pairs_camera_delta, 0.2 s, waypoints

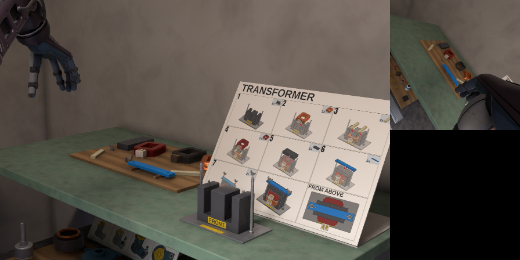R -291 -81 1134, -1 98 22, 42 -20 89, 81, tips 13 -10 103, 18 89 104, 3 90 105, -11 90 102, -24 88 86. Base. Camera 454, 1 -98 -22

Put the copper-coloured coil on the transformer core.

position x=+0 y=+0 z=-1 rotation rx=-0.1 ry=+0.0 rz=+0.1 | base forward=+17 left=-14 turn_left=+1.2
